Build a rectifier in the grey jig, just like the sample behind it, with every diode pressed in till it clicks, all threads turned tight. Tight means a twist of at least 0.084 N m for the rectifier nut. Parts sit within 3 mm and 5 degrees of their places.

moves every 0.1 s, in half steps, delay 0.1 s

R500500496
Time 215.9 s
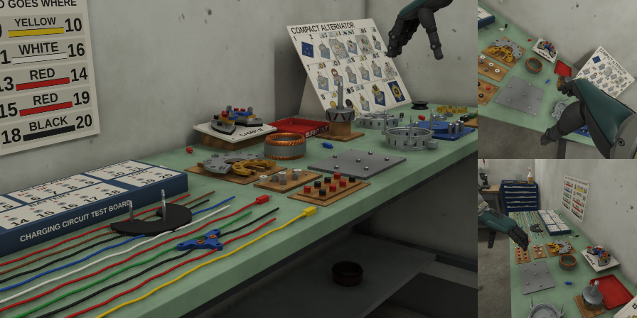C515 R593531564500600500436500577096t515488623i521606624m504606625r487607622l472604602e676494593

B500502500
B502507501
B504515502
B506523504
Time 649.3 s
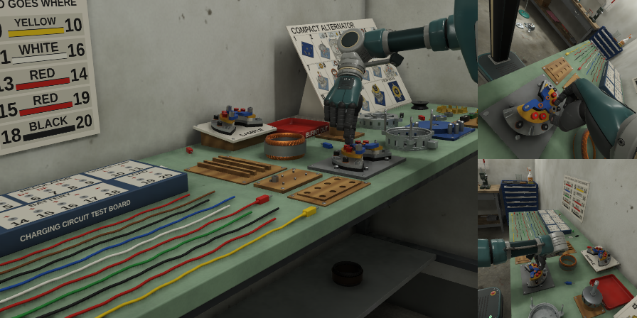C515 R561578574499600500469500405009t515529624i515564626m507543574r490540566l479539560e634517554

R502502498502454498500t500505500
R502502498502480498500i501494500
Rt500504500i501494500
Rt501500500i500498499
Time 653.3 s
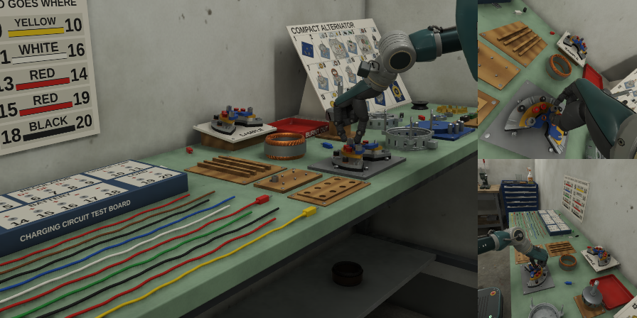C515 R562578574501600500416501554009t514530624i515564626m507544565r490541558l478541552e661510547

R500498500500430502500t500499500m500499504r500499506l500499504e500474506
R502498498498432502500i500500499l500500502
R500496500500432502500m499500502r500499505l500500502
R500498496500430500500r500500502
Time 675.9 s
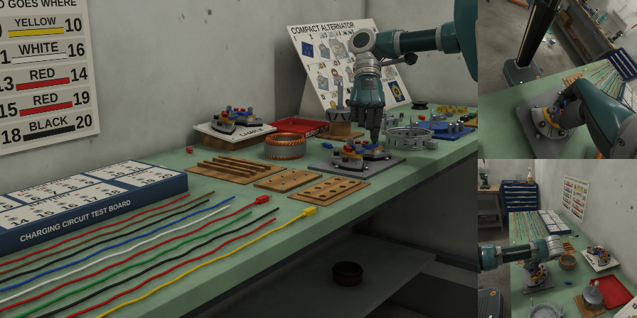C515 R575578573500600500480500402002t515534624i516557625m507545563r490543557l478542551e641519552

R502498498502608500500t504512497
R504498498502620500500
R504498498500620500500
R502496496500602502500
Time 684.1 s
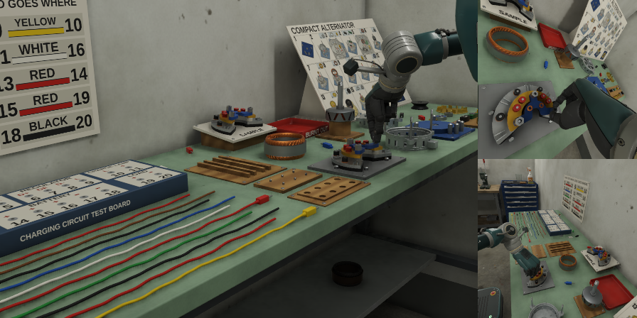C515 R576578574499600500506500600002t515534624i516557625m507545563r490543556l478542551e656521546

R500496496500520498500t502507498i501493498
R500496498500504498500t500501500i500498500
R500498498500490500500t500499500i500501500
R500496498500472500500t500498500e526470501
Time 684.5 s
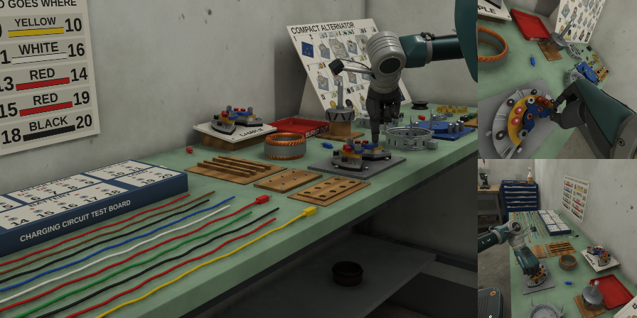C515 R576578574500600500519500598003t515533625i516558626m507545563r490543556l478542551e655522546

R500496496500448500500t500498499i500502499
R500496496498416500500t500498500i500502500
R502498496498396500500t500497500i499504500
R502496496500398500500t500498500
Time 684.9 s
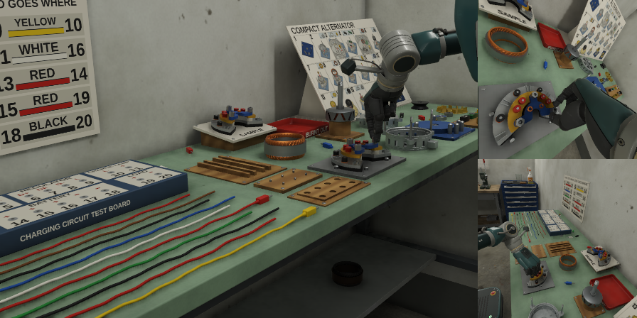C515 R576577574500600500482500598006t515531624i516560625m507545563r490543556l478542551e662514545

R502498496500406500500m500500502r500499502l500499501
R500500496498416502500i500501500m500499507r500500504l501498505
R500498498498428502500i500501500m500500505r500499504l500499504
R500498500500436502500m500500503r500498506l501498504
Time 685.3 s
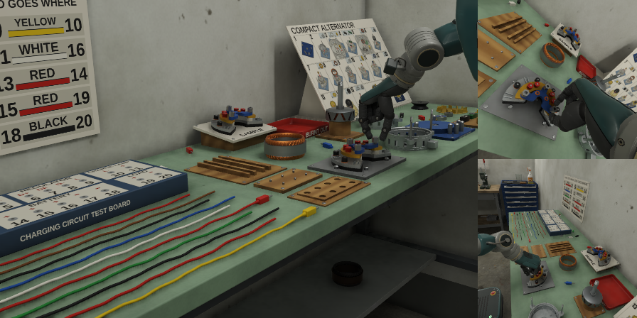C515 R576577574501600500423501564010t515529624i515564626m507544565r490542558l478541553e671502543

R500498500500440502500m500498504r500498505l501498503
R502500498500440502500m500498504r500500503l501499503
R500500496500436500500m500499504r500500502
R500498496500436500500r500500502l500500501
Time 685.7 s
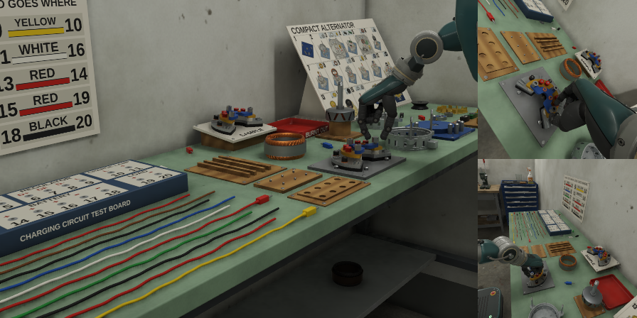C515 R576577574501600500402501518009t515529624i515564626m507542572r490541564l479538558e671501543

R498498496498434502500l500500501
R498498496498422500500m499501501
R500500496500402500500l500501501
R500500496500388500500m500501501e419554528
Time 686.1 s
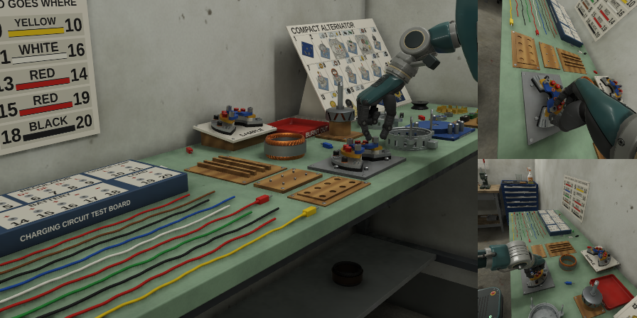C515 R576577574501600500406501465009t515529624i515564626m506543573r490541566l478539559e663510546

R500500496500380500500
R498498496500386500500
R500500496500400500500
R502500498500428498500t500504500i500495500
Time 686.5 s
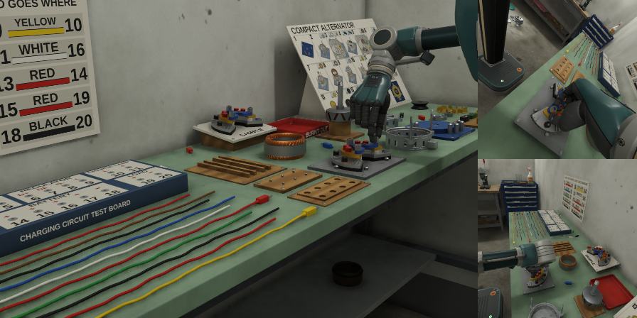C515 R576578574499600500462500407010t515529624i515564626m507543574r490541566l478539560e644518551

R504502498500462498500
R504502498502484498500t500504500i501494500
Rt500504500i501494500
Ri500499499
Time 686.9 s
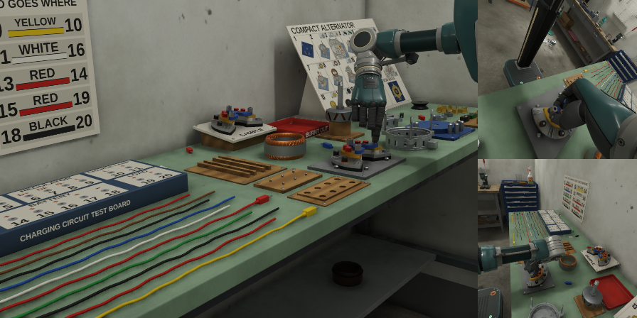C515 R576578574500600500488500401004t515533624i516560626m507543574r490541566l478539560e640519552

Rt500501500
R500500498t500503499i501493498
Rt500507498i502488497m500500497r500500498l501500498
Rt501510497i503485496r500500497
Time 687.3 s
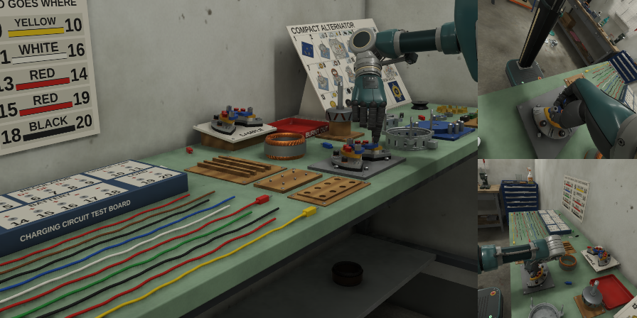C515 R576578574500600500488500401002t515534624i516560626m507544574r490541566l478539560e640519552

R498498498m500500497l501501497
Ri502487496m500500497r500500497
Ri501488496m500500497r500500497l501500498
Rm500500497l500500498
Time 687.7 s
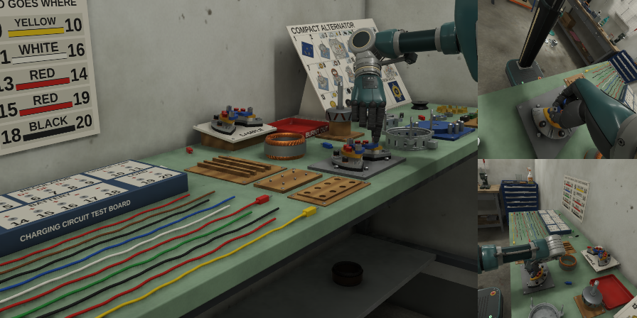C515 R576578574500600500488500401001t516534624i517557626m507544570r490541562l479540556e639520552

Rt500511496m500500497r500500497l500500498
R500500496500504500500
R500498498500526500500m500500497r500501497l500501498
R500498498500552500500
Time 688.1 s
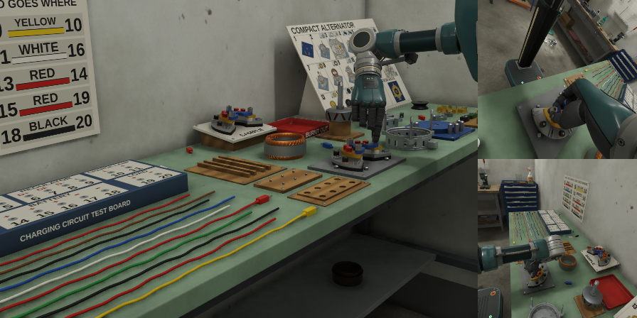C515 R576578574501600500480500402001t515534624i516557626m507544566r490541559l479540554e641519552

R500500498502584500500e571480486
R500500496502608500500t501511497m500501498r500501498l500501498
R500498496502618500500
R500498498502618502500
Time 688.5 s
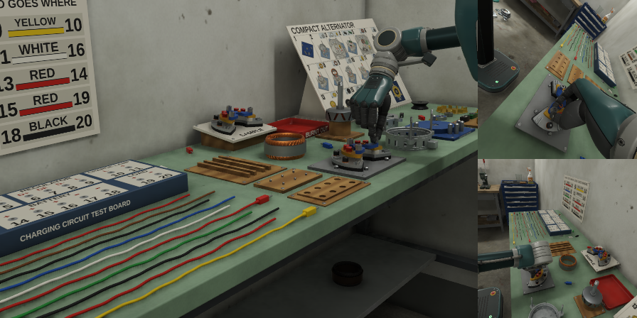C515 R576578574501600500420501439002t514534624i516557626m507545563r490542556l478542551e659513548

R500498498502602502500t503512496r499501499
R500498498500582502500
R500500498500574500500
R500498496502568500500
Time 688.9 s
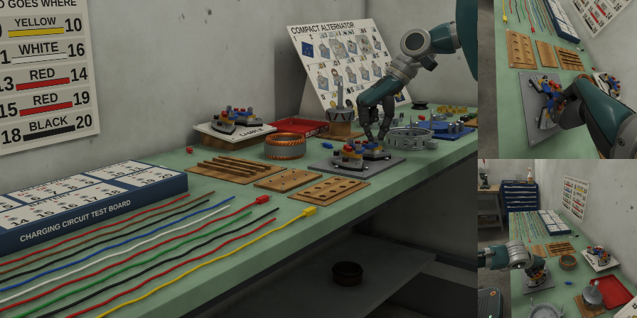C515 R576578574501600500400501494002t514534624i516557626m507545563r490543556l478542551e668505544

R500498496502564500500
R500498496500562500500
R500498496500562500500
R500498496500564500500
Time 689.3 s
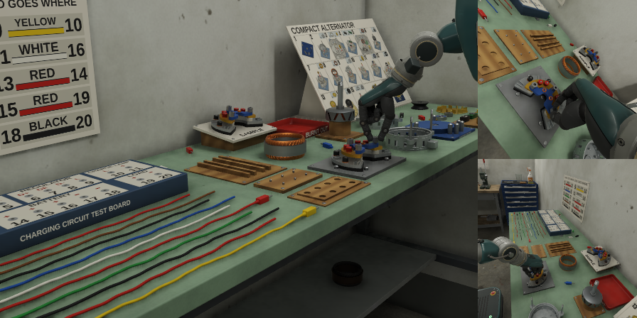C515 R576578574501600500408501540002t514534624i516557626m507545563r490543556l478542551e672501543

R500498496502570500500t504511496i501490496
R500498498502576500500
R498498498502586500500
R498496498502604500500
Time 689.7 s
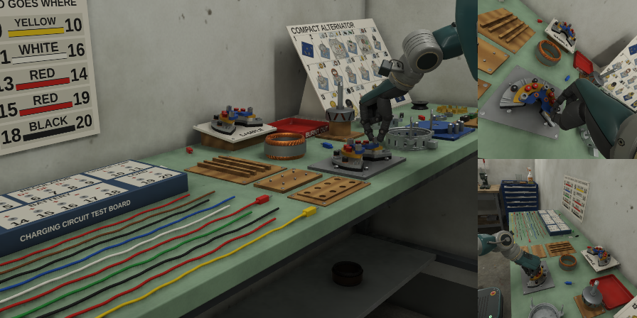C515 R576578574500600500447500585002t515534624i516557625m507545563r490543556l478542551e669507544

R498496498502610500500e435580515
R498496498500598498500
R500496496500574498500
R500496496500540498500
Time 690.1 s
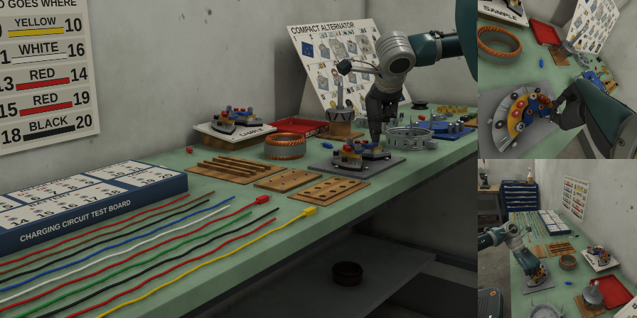C515 R576578574500600500513500599002t515534624i516557625m507545563r490543556l478542551e656522546

R500498496500514498500t502507498i501494498
R500498496500500498500t500501500i500499500
R500498496500488500500t500499500i500501500
R500496498500470500500t500498500i500501500
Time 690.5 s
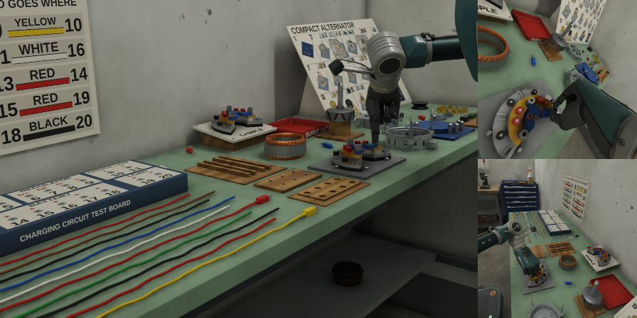C515 R576578574500600501516500599004t515533624i516559626m507545563r490543556l478542551e655523546

R500496498498442500500t500498500i500501500
R502498496498410500500t500497500i499502500
R502498496500394500500i499502499
R502496496500396500500
